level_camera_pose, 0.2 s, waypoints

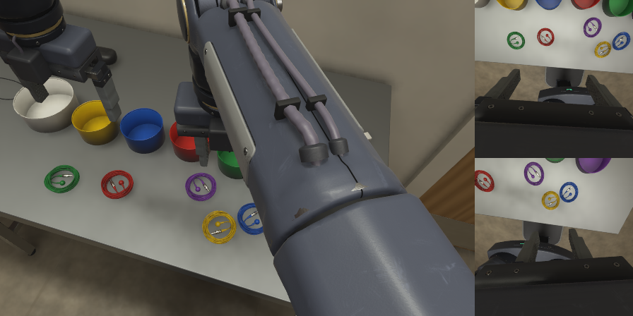R -2 389 262, 0 100 0, 100 0 -4, 49. L -222 365 338, 0 100 0, 96 0 -28, 110. Camera 679, 3 83 56, 100 -4 0
R499597315500600500600500496049 L445591335500600500596500472110

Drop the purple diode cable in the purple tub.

R496618327500600500598500519035 L445591334
